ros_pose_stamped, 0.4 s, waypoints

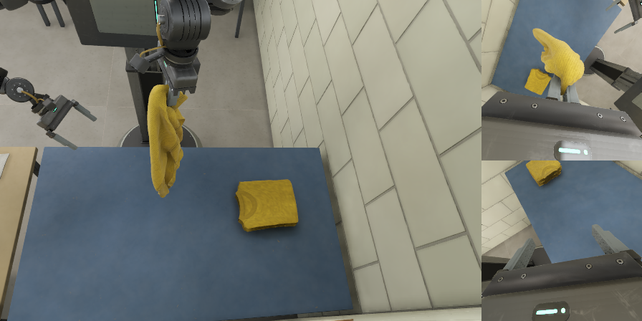R 378 -177 1090, 29 71 -64, 93 -38 0, 110. L 513 125 1465, 8 -15 -99, -94 -34 -2, 6. Base. Camera 976 158 2075, -44 17 -88, 7 99 15
right_pose: {position: {x: 0.3784, y: -0.1769, z: 1.0897}, orientation: {x: -0.750, y: -0.505, z: -0.355, w: 0.236}}
right_gripper: {position: 0.1100}
left_pose: {position: {x: 0.5127, y: 0.1250, z: 1.4645}, orientation: {x: 0.815, y: -0.572, z: 0.076, w: 0.041}}
left_gripper: {position: 0.0062}
base: {forward: 0.0000, left: 0.0000, turn_left: 0.000}

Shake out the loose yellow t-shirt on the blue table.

right_pose: {position: {x: 0.3846, y: -0.1715, z: 1.0887}, orientation: {x: -0.752, y: -0.506, z: -0.351, w: 0.236}}
left_pose: {position: {x: 0.5294, y: 0.1172, z: 1.3289}, orientation: {x: 0.816, y: -0.572, z: 0.072, w: 0.048}}
left_gripper: {position: 0.0071}
base: {forward: 0.0005, left: 0.0000, turn_left: 0.001}
